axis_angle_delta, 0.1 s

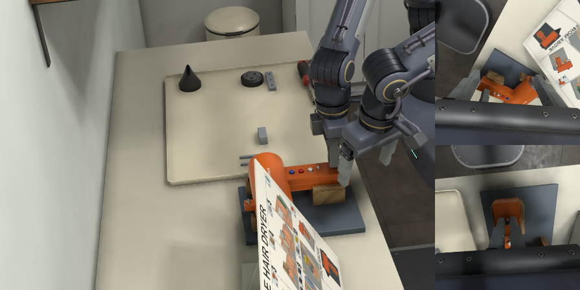R 365 101 870, -2 0 -100, 0 100 0, 8. L 344 278 977, 9 -18 -98, 88 47 0, 90. Base. Camera 617 1322 1810, -1 -81 -58, -99 7 -9

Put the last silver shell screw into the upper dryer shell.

right position: 0.0 0.0 -0.5; rotation: 0.01 0.92 0.38 0.1; gripper: 0.6
left position: 0.0 0.0 0.0
